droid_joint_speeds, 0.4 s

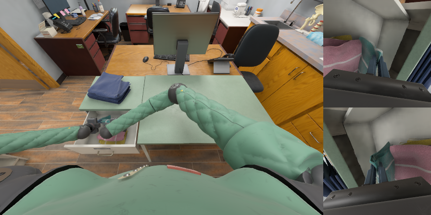R joints 64 -13 -119 87 21 -89 31, 553 349 722, 73 1 -69, -69 -1 -73, 9. L joints 39 80 -93 117 -18 -39 15, 552 509 721, 73 1 -68, 68 1 73, 7. Torso joints 765. Base. Head 0 54. Camera 133 9 1514, 58 -1 -82, 0 -100 1

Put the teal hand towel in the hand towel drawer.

[-0.09, 0.03, 0.07, 0.07, 0.12, 0.02, -0.04, 0.96, 0.00, 0.05, -0.06, 0.07, 0.31, 0.02, -0.25, 0.96, 0.001, 0.000, 0.000, 0.000, 0.00, 0.00]
